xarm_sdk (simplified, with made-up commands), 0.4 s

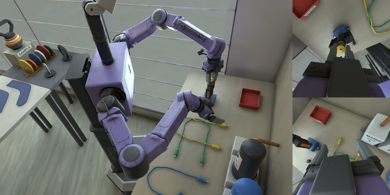R 539 -213 1025, 68 16 -71, 23 -97 0, 94. L 564 8 1038, 0 0 -100, -92 -40 0, 28. Base. Camera 325 -840 1838, -10 69 -72, 99 0 -14
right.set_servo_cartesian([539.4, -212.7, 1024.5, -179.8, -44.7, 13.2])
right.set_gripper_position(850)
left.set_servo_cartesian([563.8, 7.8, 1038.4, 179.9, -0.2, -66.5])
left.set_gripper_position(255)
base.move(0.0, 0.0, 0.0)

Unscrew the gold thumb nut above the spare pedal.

right.set_servo_cartesian([539.2, -212.3, 1024.5, -179.8, -44.7, 13.2])
left.set_servo_cartesian([564.3, 10.5, 1041.3, 179.9, -0.1, -7.5])
left.set_gripper_position(93)
